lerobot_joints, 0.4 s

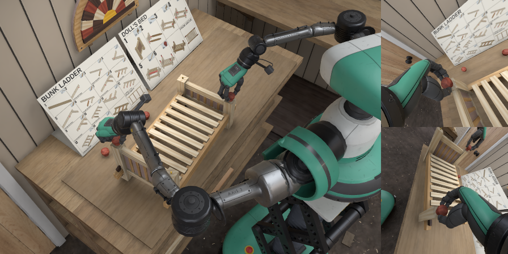R joints 87 36 -95 98 101 -48 -26, 444 10 212, 0 0 -100, 15 99 0, 24, tips 14 25 124, 24 64 125, 6 64 125, -9 41 57, -21 41 51. L joints 111 80 -112 95 68 -58 44, 518 477 276, 0 0 -100, -93 -37 0, 24, tips 16 -26 124, 23 -66 125, 5 -64 125, -10 -41 57, -22 -42 51. Torso joints 369. Base. Camera -173 722 1320, 44 -37 -82, -64 -77 0
{"right_j1.pos": 86.6, "right_j2.pos": 36.4, "right_j3.pos": -95.0, "right_j4.pos": 98.4, "right_j5.pos": 100.5, "right_j6.pos": -48.3, "right_j7.pos": -25.9, "right_grip.pos": 25, "right_thumb_x.pos": 14.0, "right_thumb_y.pos": 25.3, "right_thumb_z.pos": 124.2, "right_index_x.pos": 23.9, "right_index_y.pos": 64.0, "right_index_z.pos": 125.0, "right_middle_x.pos": 6.2, "right_middle_y.pos": 64.5, "right_middle_z.pos": 124.8, "right_ring_x.pos": -9.5, "right_ring_y.pos": 40.9, "right_ring_z.pos": 56.7, "right_little_x.pos": -21.3, "right_little_y.pos": 41.0, "right_little_z.pos": 51.4, "left_j1.pos": 110.9, "left_j2.pos": 80.3, "left_j3.pos": -112.2, "left_j4.pos": 95.3, "left_j5.pos": 68.3, "left_j6.pos": -58.2, "left_j7.pos": 44.0, "left_grip.pos": 25, "left_thumb_x.pos": 15.7, "left_thumb_y.pos": -26.2, "left_thumb_z.pos": 124.1, "left_index_x.pos": 23.4, "left_index_y.pos": -65.5, "left_index_z.pos": 125.1, "left_middle_x.pos": 5.1, "left_middle_y.pos": -64.3, "left_middle_z.pos": 125.0, "left_ring_x.pos": -10.1, "left_ring_y.pos": -41.3, "left_ring_z.pos": 56.9, "left_little_x.pos": -21.7, "left_little_y.pos": -41.5, "left_little_z.pos": 51.5, "t1.pos": 369.0, "forward.pos": 0.0, "left.pos": 0.0, "turn_left.pos": 0.0}

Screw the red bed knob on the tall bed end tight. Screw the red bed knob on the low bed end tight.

{"right_j1.pos": 90.1, "right_j2.pos": 37.5, "right_j3.pos": -100.4, "right_j4.pos": 111.1, "right_j5.pos": 62.6, "right_j6.pos": -49.1, "right_j7.pos": 39.8, "right_grip.pos": 10, "right_thumb_x.pos": 19.8, "right_thumb_y.pos": 54.1, "right_thumb_z.pos": 114.2, "right_index_x.pos": 21.9, "right_index_y.pos": 49.9, "right_index_z.pos": 120.2, "right_middle_x.pos": 5.7, "right_middle_y.pos": 50.8, "right_middle_z.pos": 119.1, "right_ring_x.pos": -10.0, "right_ring_y.pos": 43.3, "right_ring_z.pos": 55.5, "right_little_x.pos": -21.4, "right_little_y.pos": 42.1, "right_little_z.pos": 50.3, "left_j1.pos": 108.2, "left_j2.pos": 80.2, "left_j3.pos": -110.6, "left_j4.pos": 83.3, "left_j5.pos": 103.2, "left_j6.pos": -50.4, "left_j7.pos": -16.5, "left_grip.pos": 9, "left_thumb_x.pos": 17.4, "left_thumb_y.pos": -53.1, "left_thumb_z.pos": 115.0, "left_index_x.pos": 21.9, "left_index_y.pos": -51.9, "left_index_z.pos": 121.1, "left_middle_x.pos": 5.3, "left_middle_y.pos": -51.0, "left_middle_z.pos": 119.3, "left_ring_x.pos": -10.5, "left_ring_y.pos": -41.6, "left_ring_z.pos": 56.7, "left_little_x.pos": -21.4, "left_little_y.pos": -41.7, "left_little_z.pos": 50.9, "t1.pos": 370.1, "forward.pos": 0.1, "left.pos": 0.1, "turn_left.pos": 0.0}
